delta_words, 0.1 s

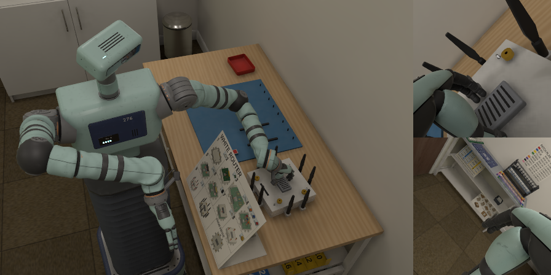R -85 1057 576, 0 100 0, 38 0 -93, 81, tips 13 -10 103, 18 89 104, 3 90 105. L 340 1337 970, -1 100 1, -91 -1 -41, 55, tips 13 -6 105, 18 -73 105, 3 -73 105. Base. Camera 1405, 2 74 67, 100 -2 0

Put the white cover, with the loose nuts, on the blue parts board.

R right 0 L left 1 down 3 tipaway 0t500500500i500500500m500500500
